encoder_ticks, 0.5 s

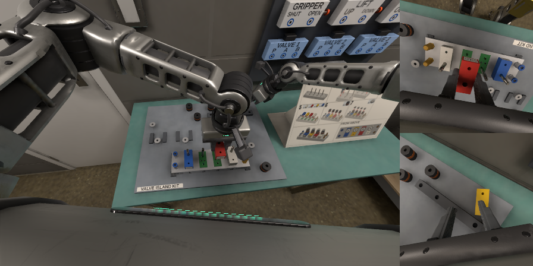R joints 87 40 -114 76 -68 36 -30, 572 -170 904, 29 43 -86, 82 -57 -1, 46. L joints 92 6 -103 110 -92 77 -68, 303 -43 958, 0 0 -100, -14 99 0, 29. Torso joints 471. Base. Head 4 57. Camera 110 4 1331, 54 4 -84, 7 -100 0
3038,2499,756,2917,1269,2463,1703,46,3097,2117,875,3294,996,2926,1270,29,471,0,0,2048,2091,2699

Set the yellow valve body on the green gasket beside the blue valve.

3060,2441,675,2870,1174,2376,1977,46,3094,2112,874,3287,995,2925,1274,0,471,0,0,2048,2091,2699
